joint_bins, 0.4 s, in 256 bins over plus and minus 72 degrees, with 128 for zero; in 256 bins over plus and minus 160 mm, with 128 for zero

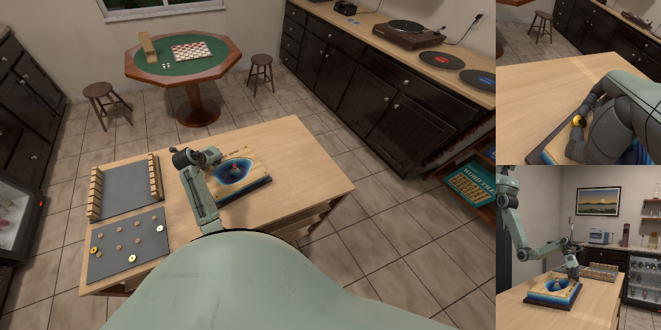R joints -18 17 99 -31 -88 63, 674 94 61, 18 10 -98, 67 -74 4, 8, tips 22 37 128, 24 75 131, 8 54 76, -14 52 67. Torso joints 625. Base. Camera 103 -11 796, 59 -9 -80, -15 -99 0

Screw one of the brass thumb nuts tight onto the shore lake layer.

120 143 103 109 101 184 0 128 128 128 128 128 128 128 128 128 128 128 128 128 128 128 128
